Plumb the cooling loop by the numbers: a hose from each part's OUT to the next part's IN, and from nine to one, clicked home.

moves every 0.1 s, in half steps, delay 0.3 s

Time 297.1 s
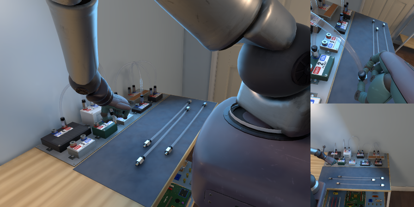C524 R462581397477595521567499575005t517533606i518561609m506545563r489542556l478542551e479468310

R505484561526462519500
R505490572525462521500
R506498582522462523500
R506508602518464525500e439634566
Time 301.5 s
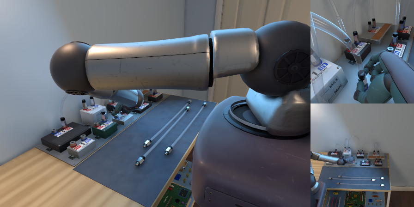C524 R450601450434572521526496596005t519532607i518561608m506545563r490543556l478542551e464521338

hold
hold
R500514500
R500516500
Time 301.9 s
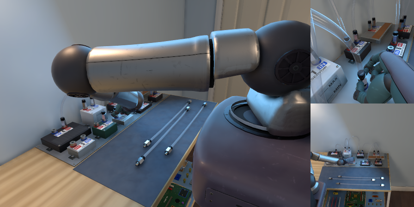C524 R450602450434572522526495596006t519532606i518561608m506545563r490543556l478542551e464523338

hold
hold
hold
Rt500524486i506476481
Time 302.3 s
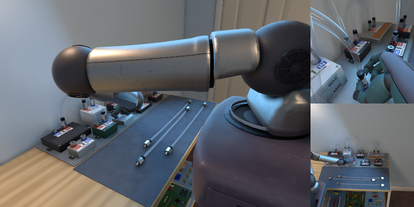C524 R450603450434572522526495596006t520532606i518561607m506545563r490543556l478542551e464523338

R499512499
R499510499
hold
R500514500
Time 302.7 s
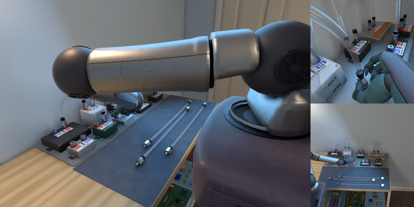C524 R450603450434572522527495596006t521532606i518560607m506545563r490543556l478542551e464523339

R500516500
hold
R500514500
hold
Rt499524486
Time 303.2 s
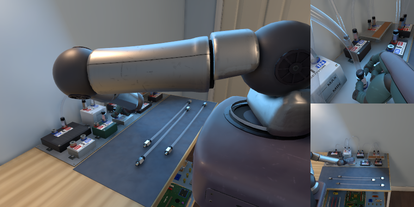C524 R450604450434572522527495596006t521532606i518560607m506545563r490543556l478542551e464524339

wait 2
R500508500
R500504500
R500500500
R500498500
R500494500t498524485
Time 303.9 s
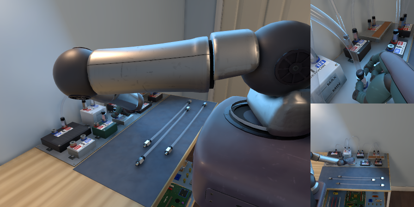C524 R450604450434572522527496596006t521532606i518560607m506545563r490543556l478542551e464524339

R501490501
hold
hold
hold
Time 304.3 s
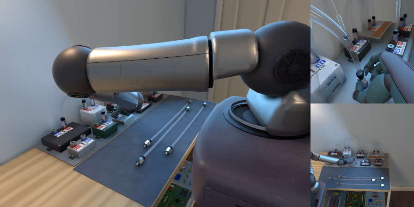C524 R450604450434572521527496596006t520532607i518560607m506545563r490543556l478542551e464523339

hold
hold
R503498500
hold
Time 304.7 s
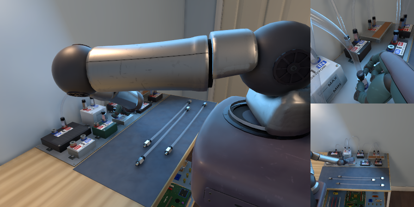C524 R450603450434572521526496596006t518532607i518560607m506545563r490543556l478542551e464523339

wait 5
Rt501525483
Rt501525484i505477483
Rt500513493i503487493
Rt500499500i500499500
Rt500497500i499502500
Rt500495501i498505500
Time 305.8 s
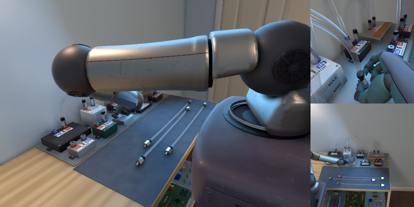C524 R450603450434572521526496596006t518532607i518560607m506545563r490543556l478542551e464523339

Rt499493500i498508499m500499503r500498502l501499502
R500500500t499493500m500499506r500499504l500499503
Rt499498499i499504500r500498507l500499503
Rt500501499m500500506l501498505
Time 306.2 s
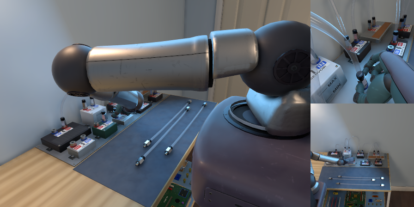C524 R450603450434572521527496596011t518528608i518563608m506545563r490543556l478542551e464522339

R513492496m500500506r500500504l501499503
R530482491r500500502l500500503
R544470480493504498500r500500502l500500502
R552466468485512495500m500500501e500416500
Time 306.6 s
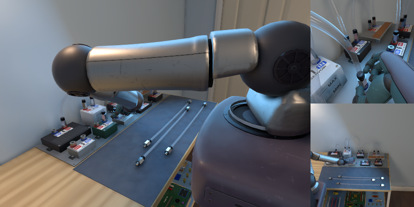C524 R450603450434572521526496596017t517524607i517569608m506544570r490541563l478540556e464522339

R547470456473520492500e508380509
R541478447468524489500r500499501l501500501e518360513
R531486443464526488500e535348531
R526490440462526486500
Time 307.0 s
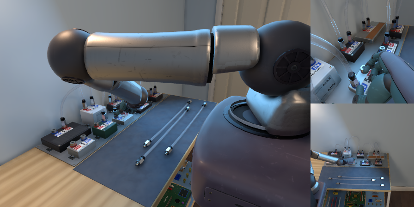C524 R457599447436574520530500595016t517525607i517569608m506544574r490541565l478540558e464516339

R520494440461528488500l500499501
R517496442461528488500
R514496445464526488500
R511494448464526488500
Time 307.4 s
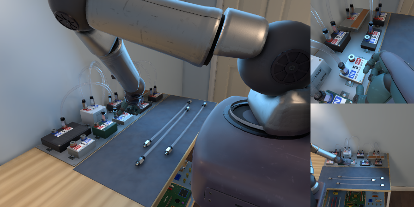C524 R462597436444582513545517588016t517525607i517569608m506544574r490540566l479540559e469492342

R510492449464526488500
R511492451461526488500
R513494449461526488500
R513496449461526488500
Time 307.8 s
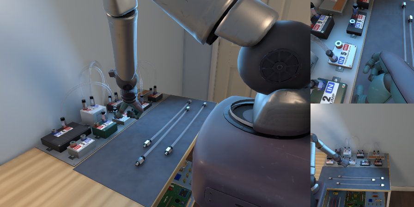C524 R465597426451587504560530574016t517525607i517569608m506544574r490540566l478539560e485470358

R514496448461526488500
R516496450461528488500
R518494452462528489500
R518494452462528489500
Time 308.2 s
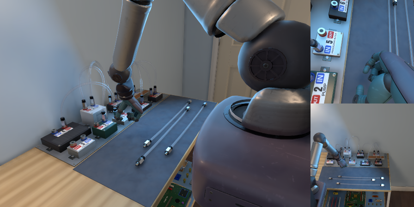C524 R467597418457590492573540556016t517525607i517569608m506544574r490540566l478539560e501463372

R520492454462526489500
R518492452462526489500
R520492454462526489500e526518533
R520492451461526488500e523520533
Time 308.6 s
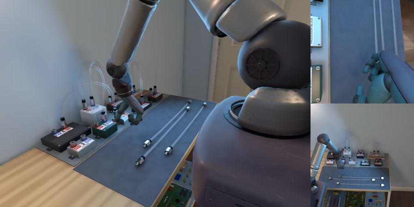C524 R470596409461590479583544533016t517525607i517569608m506544574r490540566l478539560e508463379

R521492452462528486500e522522532
R520490451464528488500
R520492451464528488500
R521490450462526489500
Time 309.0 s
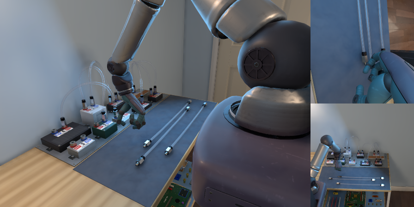C524 R473594400463586465590543509016t517525607i517569608m506544574r490540566l478539560e512466384

R523492448462526489500
R524492447462526489500
R524492444464528488500
R526492443464528488500
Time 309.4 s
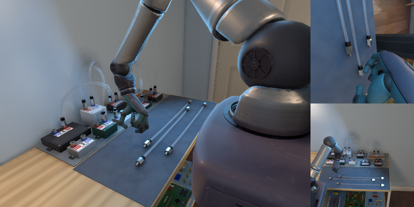C524 R476593392462580453592535486016t517525607i517569608m506544574r490540566l478539560e515469388

R526498440464528488500
R526504440462526489500
R520506451469520491500
R512504469482512495500
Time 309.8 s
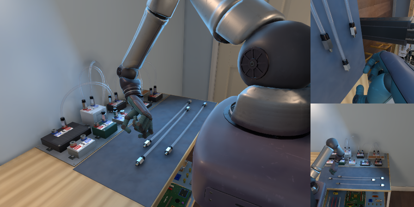C524 R480591382459571443590523464016t517525607i517569608m506544574r490540566l478539560e518472392

Re510510510
hold
hold
R503506500
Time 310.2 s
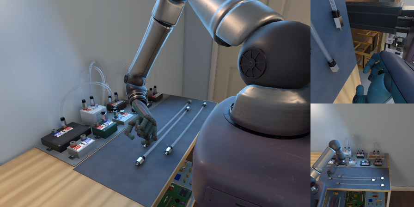C524 R483592374456564437586512451016t517525607i517569608m506544574r490540566l478539560e520477396

R504538499504496499500
R504574496507492496500
R504594496510490496500
R502588496
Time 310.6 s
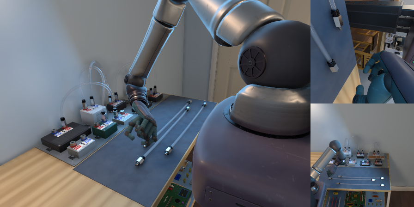C524 R483592374455564437586512451016t517525607i517569608m506544574r490540566l478539560e521478397

R501570499e481554512
R503552497e488546511
R501532499501500499500e496528507
hold
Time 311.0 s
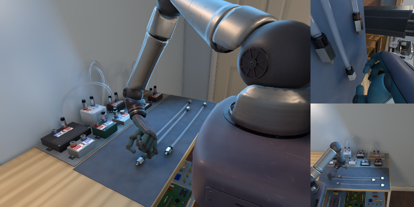C524 R484607374460567438589512456016t517525607i517569608m506544574r490540566l478539560e516487398

hold
hold
hold
R501500501499500501500t500505500i500495500
